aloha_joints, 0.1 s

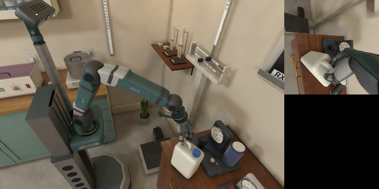R joints 30 17 95 39 -67, 539 -306 1081, -12 -57 -81, 86 35 -38, 27, tips 15 25 124, 21 69 125, 4 67 126. Torso joints 603. Camera 221 -652 1740, 21 73 -65, 96 -27 0
[0.524, 0.301, 1.657, 0.680, -1.167, 0.29, 0.015, 0.025, 0.124, 0.021, 0.069, 0.125, 0.004, 0.067, 0.126, 0.603]

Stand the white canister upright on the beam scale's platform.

[0.536, 0.315, 1.665, 0.658, -1.172, 0.21, 0.015, 0.029, 0.124, 0.021, 0.065, 0.125, 0.004, 0.062, 0.126, 0.603]
